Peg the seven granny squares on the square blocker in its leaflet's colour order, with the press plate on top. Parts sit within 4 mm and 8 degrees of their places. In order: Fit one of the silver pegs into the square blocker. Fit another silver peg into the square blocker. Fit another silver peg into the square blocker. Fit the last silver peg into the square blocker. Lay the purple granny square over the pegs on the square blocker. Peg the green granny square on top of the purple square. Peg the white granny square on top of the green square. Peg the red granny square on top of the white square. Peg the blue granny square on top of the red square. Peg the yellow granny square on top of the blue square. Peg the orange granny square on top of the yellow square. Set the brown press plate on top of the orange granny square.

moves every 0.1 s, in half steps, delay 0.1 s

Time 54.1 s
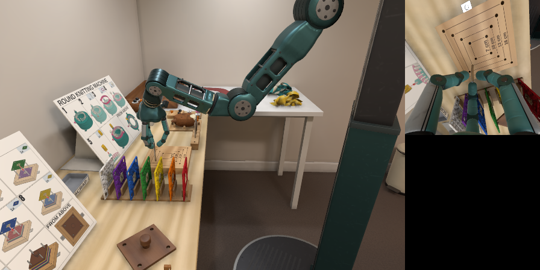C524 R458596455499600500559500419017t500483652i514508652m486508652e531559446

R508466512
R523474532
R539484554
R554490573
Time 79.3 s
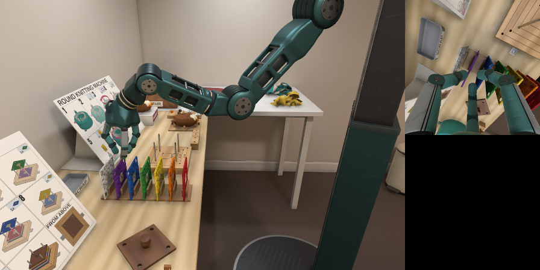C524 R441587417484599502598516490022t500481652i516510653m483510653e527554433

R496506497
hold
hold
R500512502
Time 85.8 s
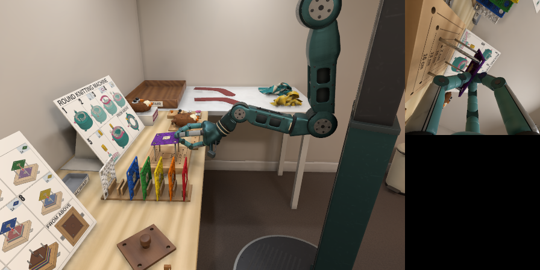C524 R479595463401511505489401501000t500488652i505503651m495503652e599575447

R500506500
hold
hold
hold
R500510500500500498500
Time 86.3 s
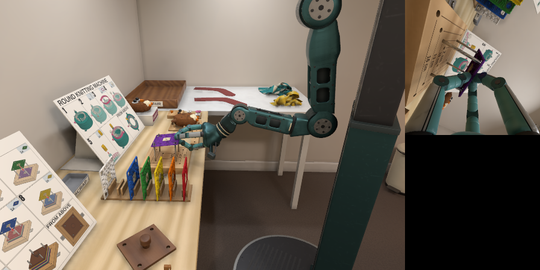C524 R479596463401511505489401501000t500488652i505503651m495503652e599575447

R498522502501500496500
R498530502500500490500
R498532502498500486500t500525484i471483474m529483473
R498528500498500486500t500509496i489494493m511493493
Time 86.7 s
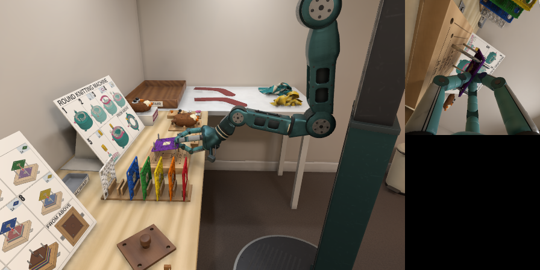C524 R479601463401516505484401501000t500488652i505503651m495503652e598575447

R498518500500500488500t500499500i501500500m499500500
R500508500501500492500t500499500
R500504500501500496500t500499499i501501499m499501499
Rt500499499i501501499m499501499
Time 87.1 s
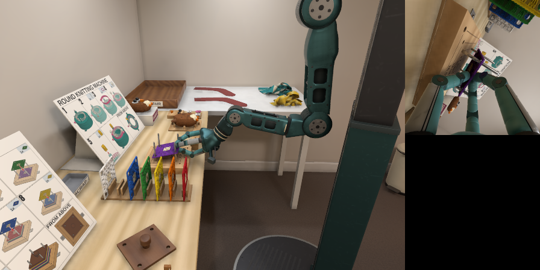C524 R478605463403523505477403501005t500485652i507504652m493504652e595575448

hold
hold
hold
R514500498
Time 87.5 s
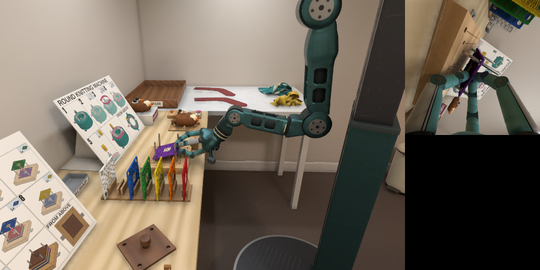C524 R478605463403524505476403501007t500484652i508505651m492505652e595575448

R529500499
R535502498
R533498500502496500500t500497500i504502500m496502500
R522480502512486500500t500496501i508504501m492505501
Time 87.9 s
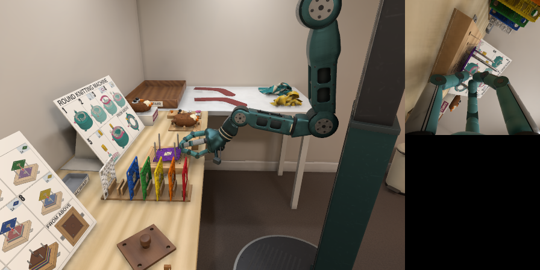C524 R485605463403524504476403500008t500483652i509505651m491505651e601574446

R510462502525472498500
R502446500539460499500t500500501i505503501
R499438496547450498500
R494444487551446499500
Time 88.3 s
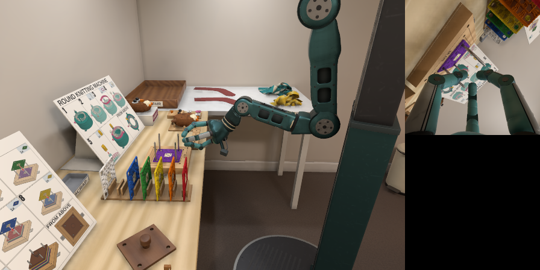C524 R486596463404526487478406474020t500481653i516509652m484509653e600574445

R488456478551446499500
R479472468551446499500t500499500
R473482459551444499500
R470488452551444499500
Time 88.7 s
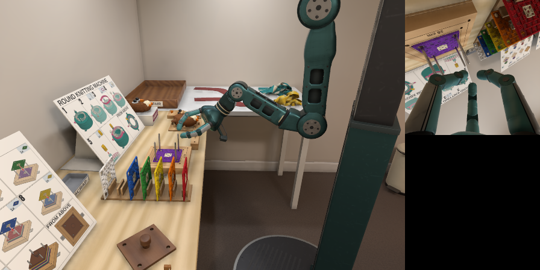C524 R483588455418539459499427432021t500481653i516509652m484509653e589576449

R468492450551446499500
R467494447551446499500
R467494447551446499500
R467494447551446499500
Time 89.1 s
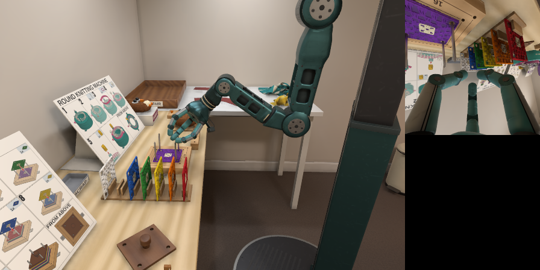C524 R476587444438559448531457415021t500480653i516509652m484509653e575576451

R465494447551446497500
R465494445551446497500
R467492445551446499500
R467492445551444499500
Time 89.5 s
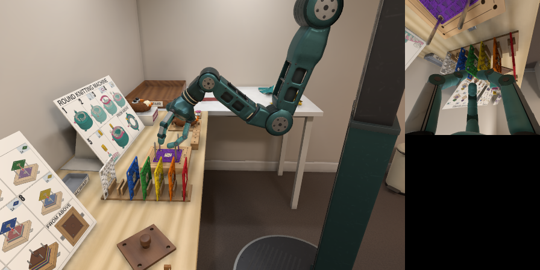C524 R470586433458577452560484421021t500480653i516509652m484509653e563574450

R469494446551446499500
R467494445551446499500
R469496446549446498500
R472500450549446498500
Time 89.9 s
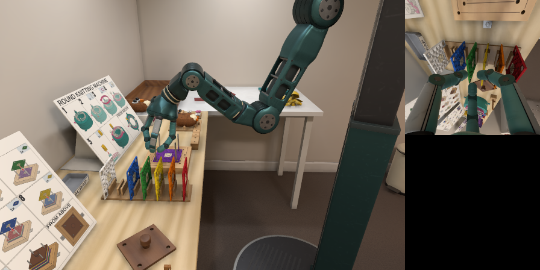C524 R463586421477594474589510456021t500480653i516509652m484509653e546568441

R479506460549446498500
R488510476543454499500
R496514489533466500500
R498510498516480501500
